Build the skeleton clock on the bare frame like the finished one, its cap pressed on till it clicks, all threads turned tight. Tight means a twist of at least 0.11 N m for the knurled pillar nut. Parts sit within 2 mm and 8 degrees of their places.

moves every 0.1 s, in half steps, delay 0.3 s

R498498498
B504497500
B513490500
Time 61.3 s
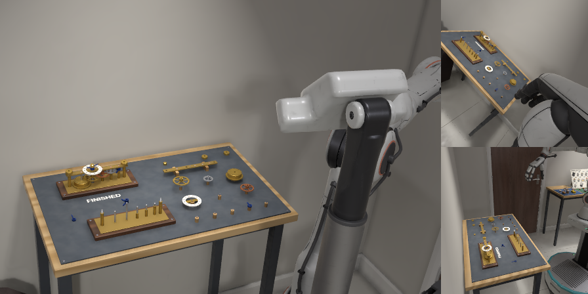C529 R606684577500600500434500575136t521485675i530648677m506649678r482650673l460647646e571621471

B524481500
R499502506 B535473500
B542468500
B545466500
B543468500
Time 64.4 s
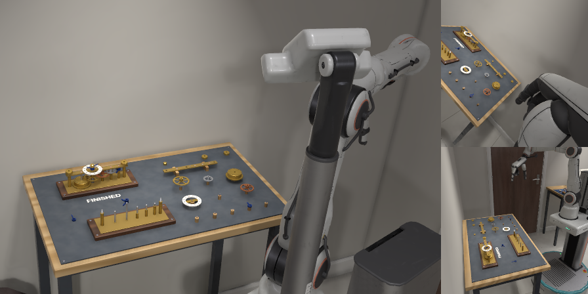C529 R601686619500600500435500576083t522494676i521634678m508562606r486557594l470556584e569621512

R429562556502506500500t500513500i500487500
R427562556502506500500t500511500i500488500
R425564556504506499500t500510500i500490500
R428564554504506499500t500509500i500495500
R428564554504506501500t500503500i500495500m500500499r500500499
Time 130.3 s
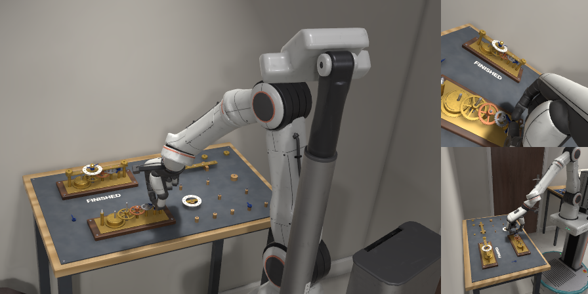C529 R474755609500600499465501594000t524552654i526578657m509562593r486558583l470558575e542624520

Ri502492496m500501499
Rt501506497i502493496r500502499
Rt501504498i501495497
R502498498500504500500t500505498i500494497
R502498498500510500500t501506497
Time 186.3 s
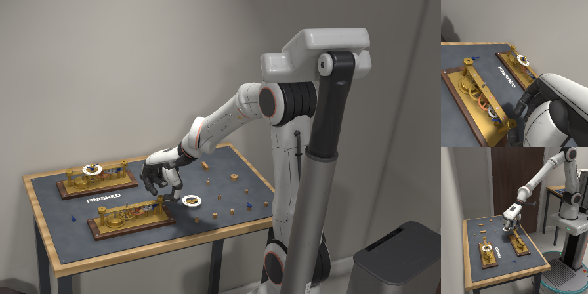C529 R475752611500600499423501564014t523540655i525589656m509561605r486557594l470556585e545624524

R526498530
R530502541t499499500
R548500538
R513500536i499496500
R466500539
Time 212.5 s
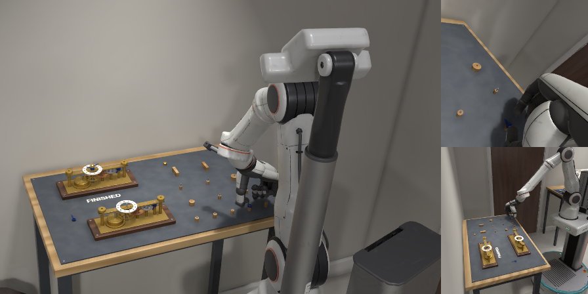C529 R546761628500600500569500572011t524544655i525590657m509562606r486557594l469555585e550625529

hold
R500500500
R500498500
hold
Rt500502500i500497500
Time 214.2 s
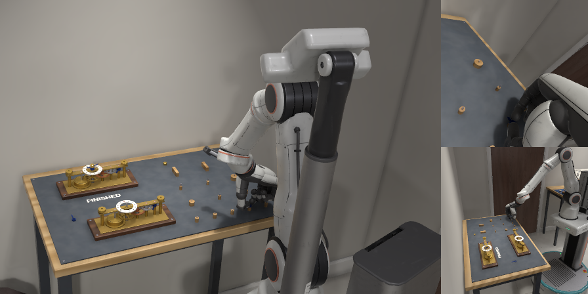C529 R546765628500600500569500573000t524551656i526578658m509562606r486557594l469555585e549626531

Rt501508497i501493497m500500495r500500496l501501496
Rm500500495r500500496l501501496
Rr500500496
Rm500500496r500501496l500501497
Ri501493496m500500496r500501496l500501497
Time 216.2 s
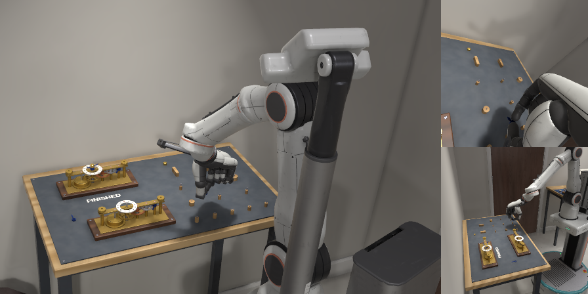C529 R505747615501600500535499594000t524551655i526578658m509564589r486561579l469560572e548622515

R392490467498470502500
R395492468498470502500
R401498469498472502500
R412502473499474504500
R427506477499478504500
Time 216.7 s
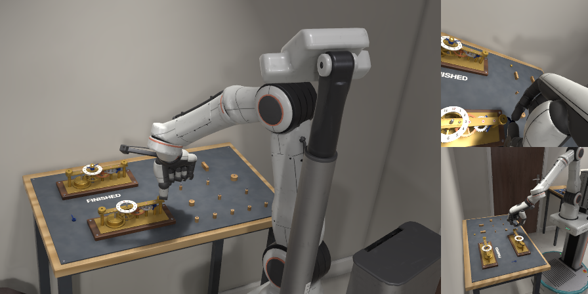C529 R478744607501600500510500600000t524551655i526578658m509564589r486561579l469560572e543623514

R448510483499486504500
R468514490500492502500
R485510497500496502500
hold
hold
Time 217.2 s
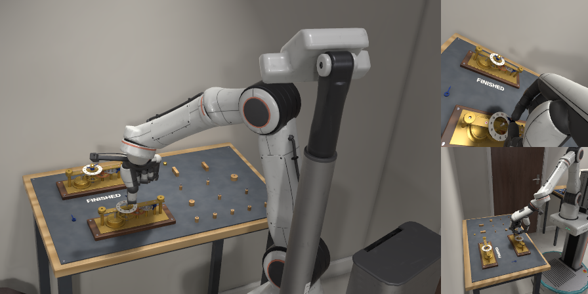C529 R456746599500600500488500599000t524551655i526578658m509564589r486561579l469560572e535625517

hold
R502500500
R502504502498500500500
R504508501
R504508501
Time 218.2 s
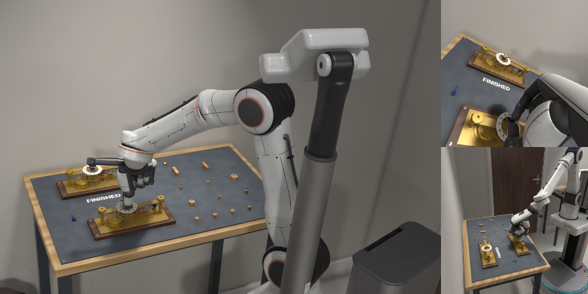C529 R454749600500600499487501599000t524551655i526578658m509564589r486561579l469560572e534626518

R502506500
R502504500
R502502500
hold
hold
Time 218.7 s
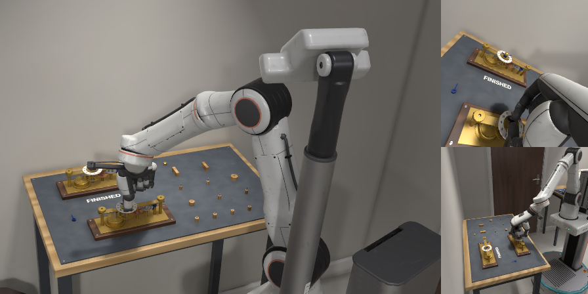C529 R454752600500600499487501599000t524551655i526578658m509564589r486561579l469560572e532626519

Rt501504498i501496498
Rt500501500i500499500
Rt500499500i500501500
Rt500498500i500502500
Rt500497500i500503500
Rt500494500i499508500m500498506r500497504l501497503
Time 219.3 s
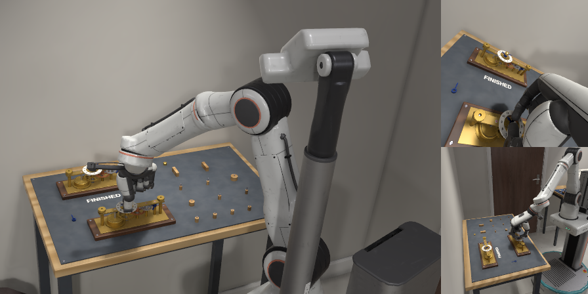C529 R454752600500600499487501599000t524551655i526578658m509564589r486561579l469560572e532626519

Rt500494499i499509499m500499508r500496505l500498504
Rt500497499m500499508r500498509l501497508
Rm500500509r500499506l500499505
Rt500501500m500499508
R502490498500498500500m500500503r500500503l501500502
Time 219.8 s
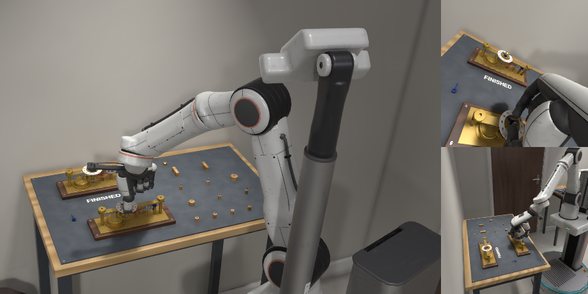C529 R454752600500600499487501599010t524544655i525587657m509563596r486558584l469557576e532627519

R500476498m499500503r500500503l501500502
R494468499500490500500r500500503l501500502
R484474501500476500500r500500503l500500502
R476482500500466500500i500499500m500500501l500500502
R470488501500464500500
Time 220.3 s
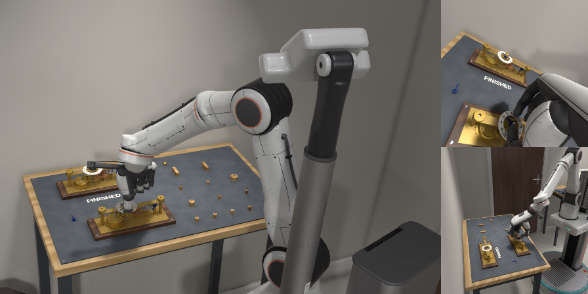C529 R454750600500600499486501599010t524545655i525589657m509562603r486558591l470556582e533626518

R469490499500464500500l501499501
R471494499500462502500
R472496501498464502500
R472498501498464502500
R471498499500466502500
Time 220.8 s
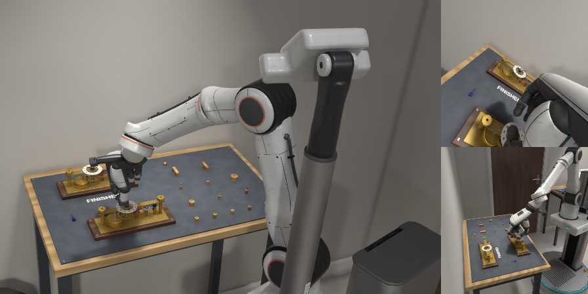C529 R446746600501600499455501589009t524545655i525589657m509561605r486557594l470556584e534626519

R473498499500466502500
R473500499498468502500
R474502501498468502500
R474502501498468502500
R473504499498466502500
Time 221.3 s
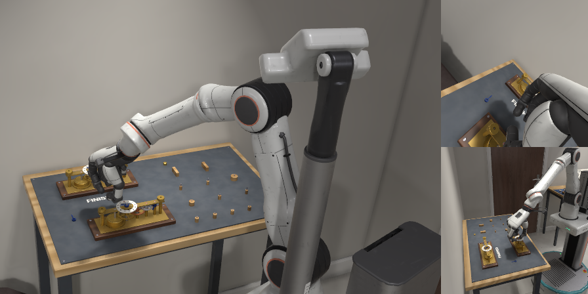C529 R438745600501600499428501569009t524545655i525589657m509561605r486557594l470555584e532628523

R471504499501464504500
R469508499499464504500
R471508499498464502500
R471512499498462502500
R471514497498462502500
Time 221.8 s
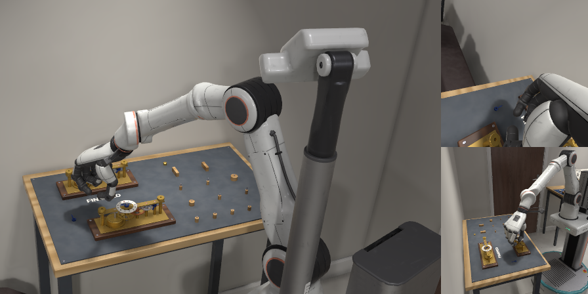C529 R431747600501600500411501546009t524545655i525589657m509561605r486557594l470555584e528631528

R473516499498464502500
R476516500498464502500
R480520500498464502500
R482524499498464500500
R484526499498464500500
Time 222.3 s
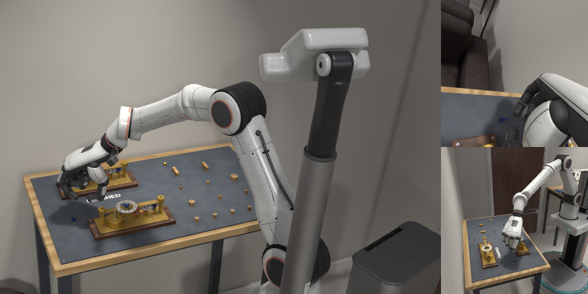C529 R422750600501600500401501512009t524545655i525589657m509561605r486557594l470555584e521638537

R486528499498464502500
R490528500498464502500
R492528499498464500500
R496530501498470500500
R498530500498478500500
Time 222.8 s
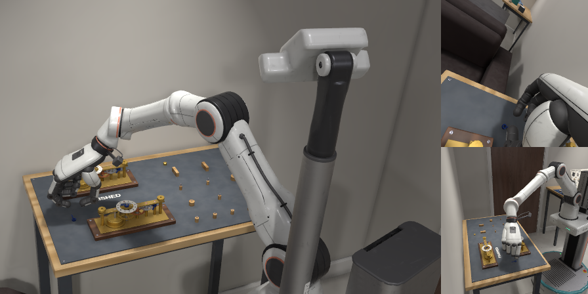C529 R417757600500600500403501477009t524545655i525589657m509561605r486557594l470555584e514649546

R502520500500486500500
R502508500
hold
hold
R502506500
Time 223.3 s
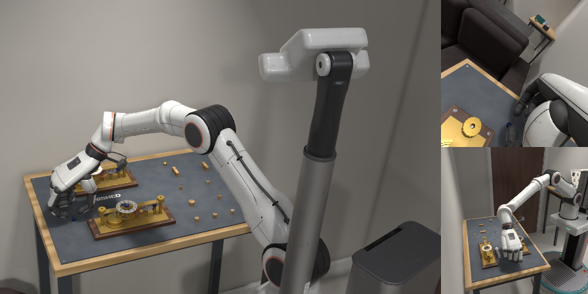C529 R415765601501600500412500453009t524545655i525589657m509561605r486557594l470555584e508660552

R502514498
R502516498
R502512500
R502506500
hold
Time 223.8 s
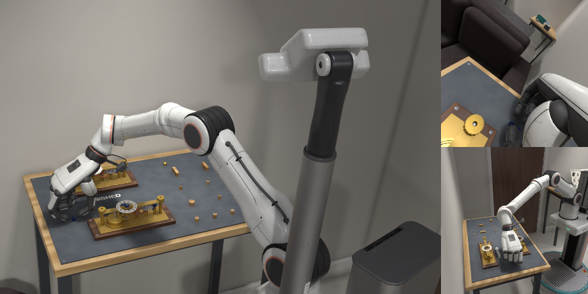C529 R415768600501600500411500453009t524545655i525589657m509561605r486557594l470555584e507661553

R502498500
hold
Rt500503500i500497500
Rt500505500i500495500
Ri500495500
Rt500503500i500494500
Rt500502500i500494500
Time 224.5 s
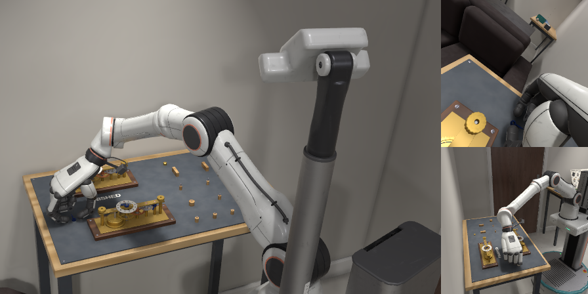C529 R415769600501600500411500453009t524545655i525588657m509561605r486557594l470555584e507662553

Rt500503500i501494500
Rt500503500i501494499
Rt500504500i501494499
Rt500504500i500498500
Rt501501499i500498499
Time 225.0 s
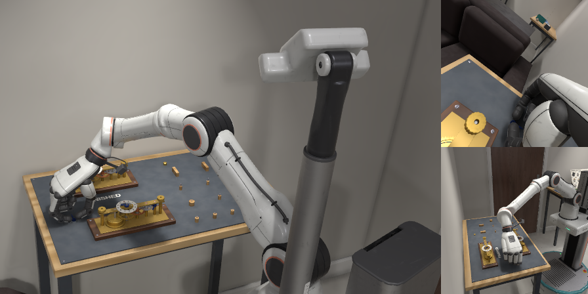C529 R415769600501600500411500453000t524551655i526579657m509561605r486557594l470555584e507662553

Rt501503497i501496497m500500497r500500497l500501497
Rt501505496i501493496m500500495r500500496l501500496
Ri501494497r500500496l501501496
Rt501507497i501494497m500500495r500500496l501501496
Rm500500496r499500496
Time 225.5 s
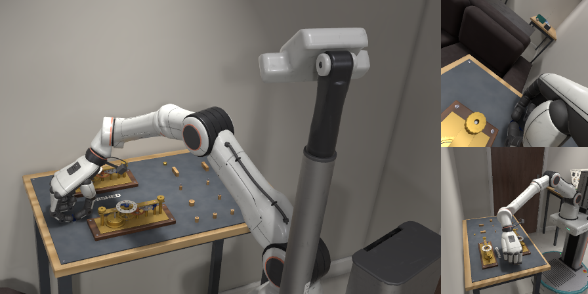C529 R415769600501600500411500453000t525551655i526578657m509562603r486557592l470556583e507662553

Rt500507497m500500496r499500496l500501497
Rm500500496r500501496l500501497
R502496500m500500496r500501496l500501497
R504490499m500500496r500501496l500501497
R506480499500504500500m500501496r500501497l500501497
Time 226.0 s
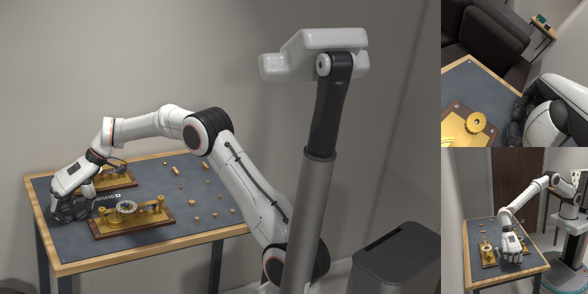C529 R415769600501600500411500453000t525552655i526578657m509562597r486557586l470557578e507662553

R512468498500514500500
R522458498500524500500m500502498r499502498l500501499
R534456498500532502500
R543458500500534500500
R549464499500534500500
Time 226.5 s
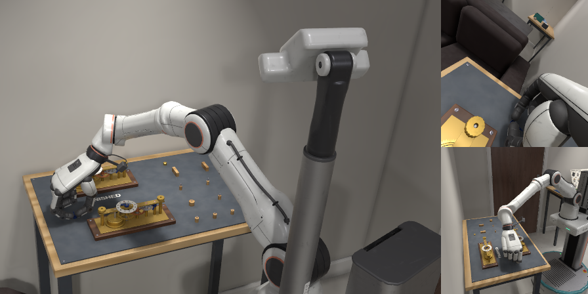C529 R416764600501600500408500460000t524552655i526578657m509563590r486559581l469559573e511655550

R549468499500534500500
R552470497500534500500
R553470499500534498500
R553476499500534498500
R553478499500534498500
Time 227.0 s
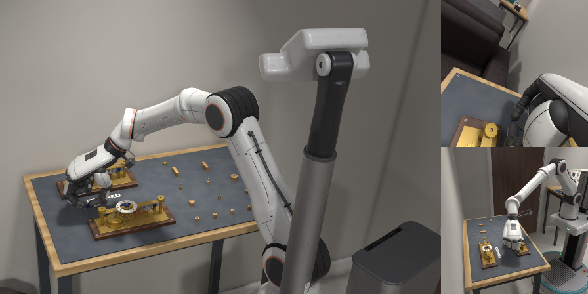C529 R428754600500600499400500492000t524552655i526578657m509564590r485560580l469560573e523639540

R555478498502532498500
R557480498502532498500
R557484498500534500500
R553490499500532500500
R544498498502522498500
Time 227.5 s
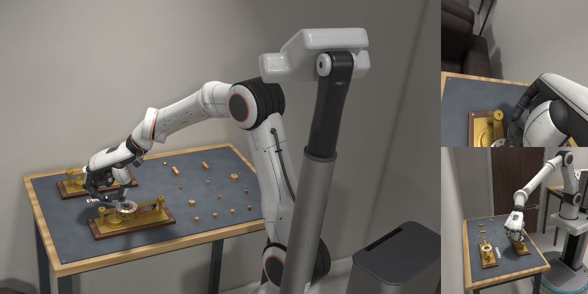C529 R443748600500600499403500524000t524552655i526578657m509564590r485560580l469560573e534629529

R532506498501512496500
R516506499500506498500
hold
hold
hold
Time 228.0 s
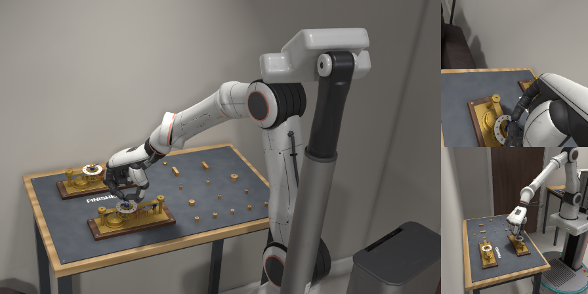C529 R454747600499600499410500545000t524552655i526578657m509564590r485560580l469560573e540625524

R502502498500502498500
R502504498500504498500
R502506500
R502508500
R502510500
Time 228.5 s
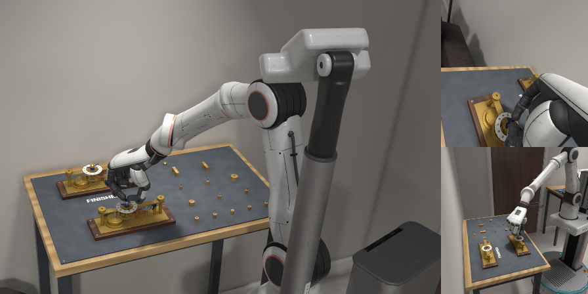C529 R454748600500600499411500546000t524552655i526578657m509564590r485560580l469560573e540625523

R502510498
R502508498
R502504500
R502500500
hold
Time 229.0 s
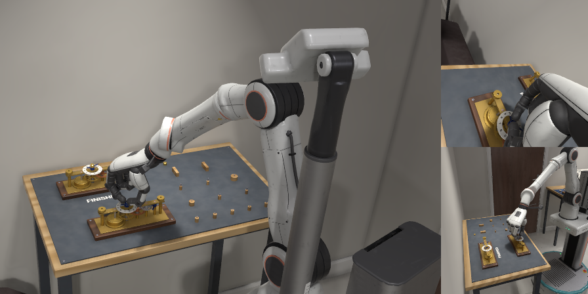C529 R454751600501600499412501547000t524552655i526578657m509564590r485560580l469560573e539626525

hold
Rt500505498i500495498r500501499
Rt500501499i500499499
Rt500499500i500501500r500499500
Rt500498500i500502500r500499500
Rt500497500i500503500
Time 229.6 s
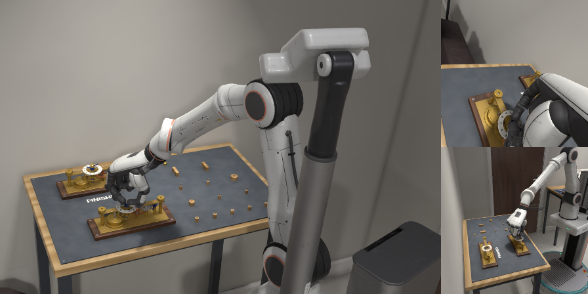C529 R454751600500600499412501547000t524552655i526578657m509564590r486560580l469560573e539626525

Rt500495500i499507500m500500503r500499502l500499502
Rt500492500i499510500m500499508r500497504l500500504
Rt500495500m500497511r500498508l500499505
Rt500498500m500498510l501497508
Rm500500507r500500504
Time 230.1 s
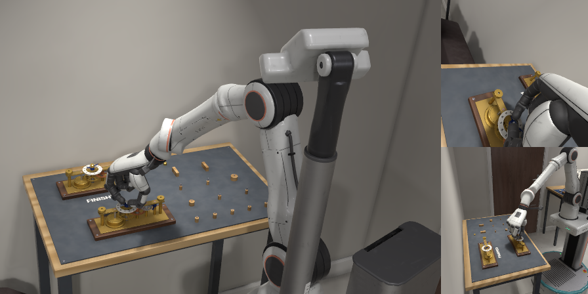C529 R454751600500600499412501547003t524548655i526581657m509564590r486559580l469559573e539626525

R502496500m500500503r500500503l501499503
R502480502m500500502r500500503l501500502
R506468509500504502500m500500502r500500503l501500502
R513470538500512500500r500500503
R519482570500520500500r500500503l500499501
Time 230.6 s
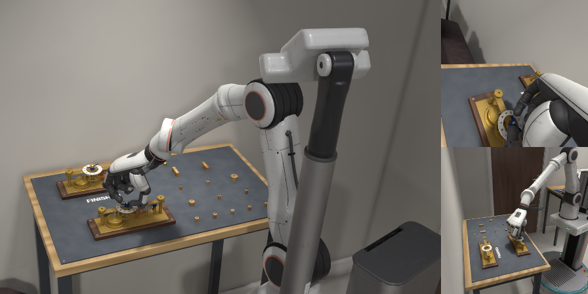C529 R454751600501600499412501547011t524544655i525590657m509562604r486557589l469556582e539626525

R525492593500526500500
R528502599500530500500
R527508603502530500500
R526512601502530500500
R527512603504530499500
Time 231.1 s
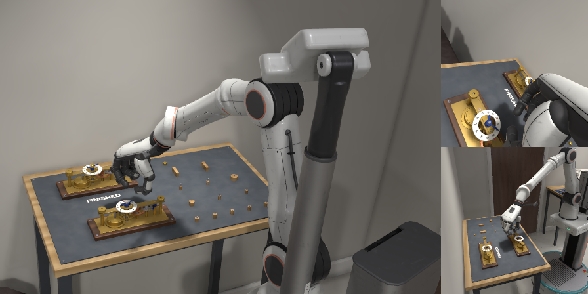C529 R458746617500600498421501561011t524544655i525590657m509562605r486557594l469555584e538628530

R528514601504530499500
R528516601504530499500
R529518603504530499500
R526520601504530499500
R526522599504530499500
